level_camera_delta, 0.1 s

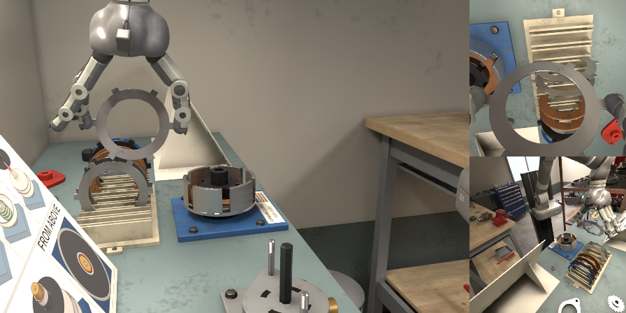R -167 131 657, -10 99 13, -99 -9 -9, 126, tips 0 -78 176, 30 104 173, 0 71 178, -30 98 175. Base. Camera 332, 0 29 96, 100 2 0

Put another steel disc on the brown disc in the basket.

R524500511481505501485t500511502i500504497m500484501 B500500500
